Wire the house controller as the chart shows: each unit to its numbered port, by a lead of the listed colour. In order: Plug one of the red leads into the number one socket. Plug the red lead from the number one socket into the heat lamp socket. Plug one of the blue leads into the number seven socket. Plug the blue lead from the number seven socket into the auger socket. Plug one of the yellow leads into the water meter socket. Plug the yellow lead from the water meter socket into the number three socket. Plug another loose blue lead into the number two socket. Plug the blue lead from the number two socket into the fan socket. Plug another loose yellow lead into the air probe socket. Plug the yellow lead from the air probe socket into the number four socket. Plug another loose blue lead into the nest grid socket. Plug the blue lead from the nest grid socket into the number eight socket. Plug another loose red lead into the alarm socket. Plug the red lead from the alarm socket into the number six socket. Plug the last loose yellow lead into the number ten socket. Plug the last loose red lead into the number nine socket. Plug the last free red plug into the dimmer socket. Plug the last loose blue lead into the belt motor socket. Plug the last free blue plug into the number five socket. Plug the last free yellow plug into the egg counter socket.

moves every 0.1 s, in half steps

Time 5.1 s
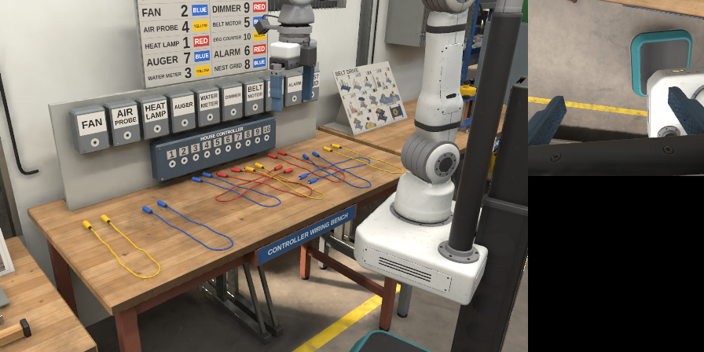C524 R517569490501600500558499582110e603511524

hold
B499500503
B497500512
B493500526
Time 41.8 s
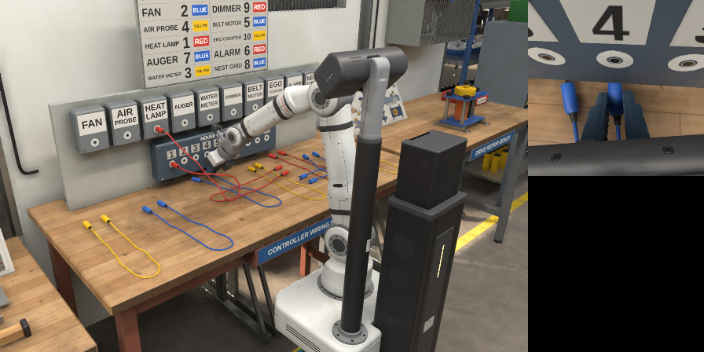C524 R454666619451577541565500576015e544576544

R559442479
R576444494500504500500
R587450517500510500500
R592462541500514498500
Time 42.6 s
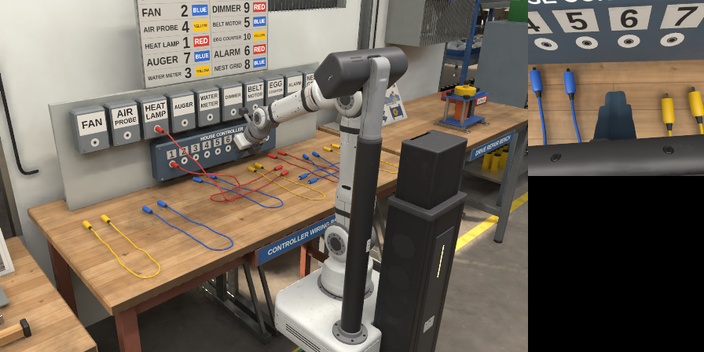C524 R476653624454577545571501571000e559573532

hold
hold
R483504485500496500530
R466508470500490500500
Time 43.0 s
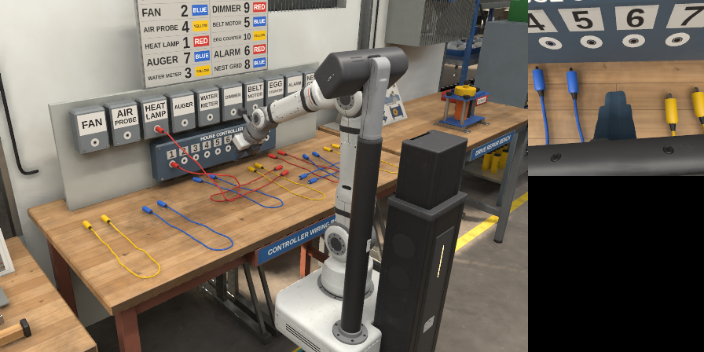C524 R474654622454577544569500572000e559573532

R454510458500486500500
R452512459500486500500
R456510460500486500500
R464510468500488500500
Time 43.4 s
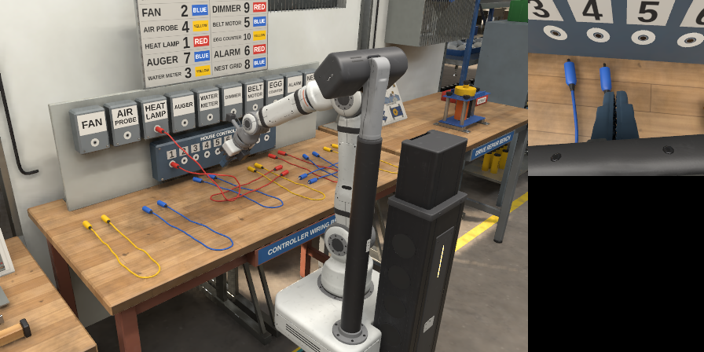C524 R465656614450577540562500578005e557573533

R481504481
hold
hold
hold
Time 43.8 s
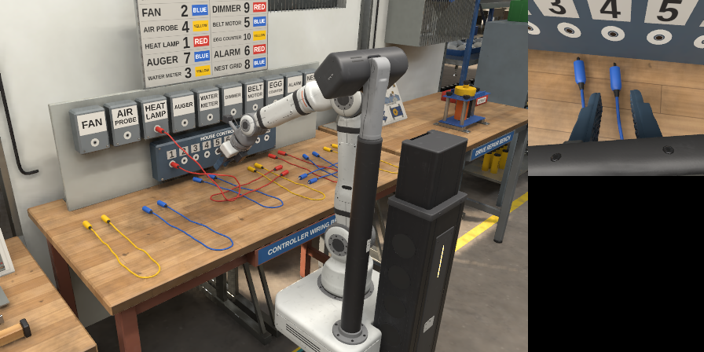C524 R463656612449577539561500579030e557573533

hold
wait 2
R486518509
R475534519
R467546524500498498500
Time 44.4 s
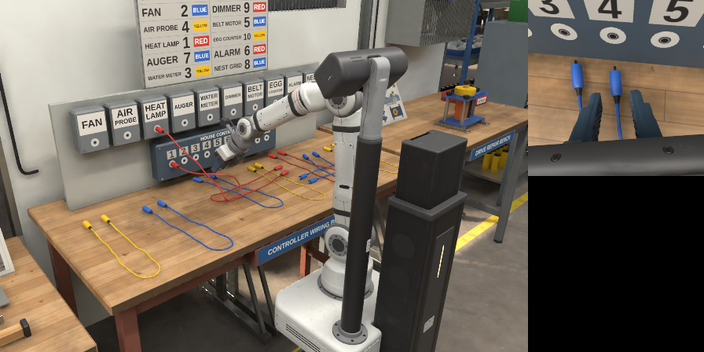C524 R460661615449577539561500579030e554574536

R473538522
R477532517
R483526515
R486520509
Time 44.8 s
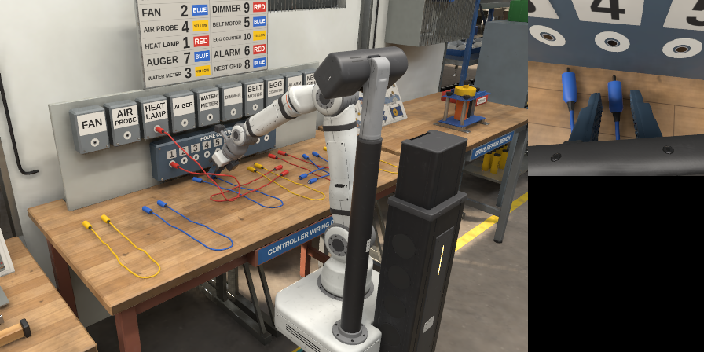C524 R456667618449577538560500580030e547575542

R490516507
R492510504
hold
hold
hold
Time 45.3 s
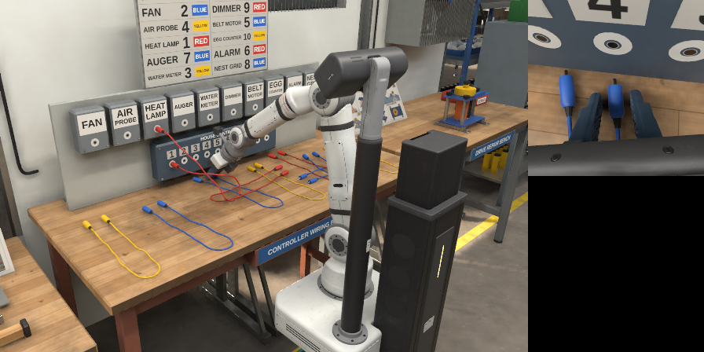C524 R455669619449577538560500580030e545576544

R500500500500500500470
hold
hold
hold
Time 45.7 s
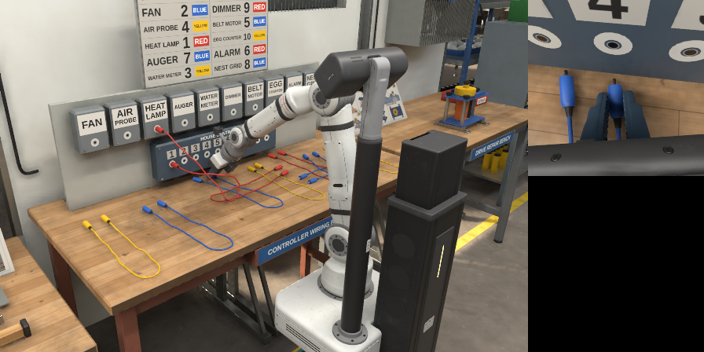C524 R455669619449577538560500580015e545576544

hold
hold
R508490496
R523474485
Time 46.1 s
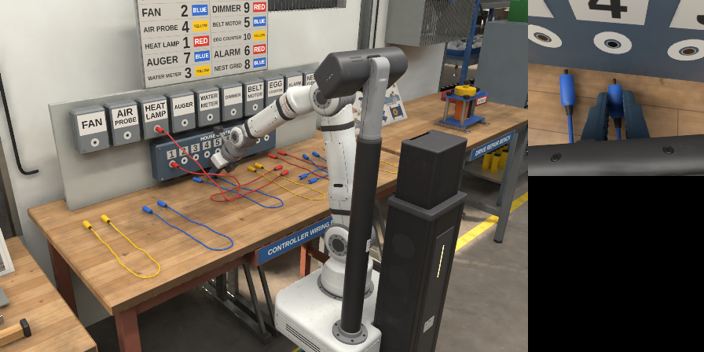C524 R456668618449577538560500580014e545576543

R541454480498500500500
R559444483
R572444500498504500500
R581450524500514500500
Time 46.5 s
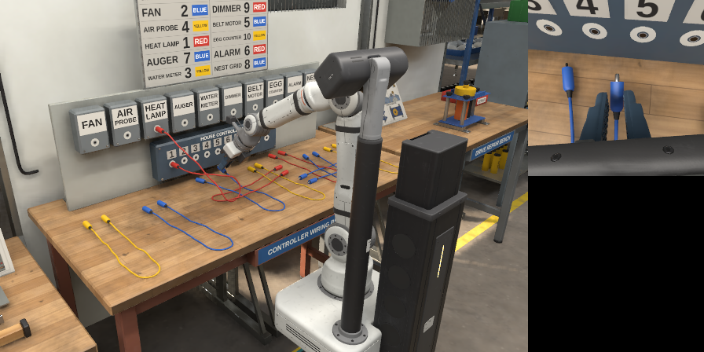C524 R468657616450577539561501579016e556574535

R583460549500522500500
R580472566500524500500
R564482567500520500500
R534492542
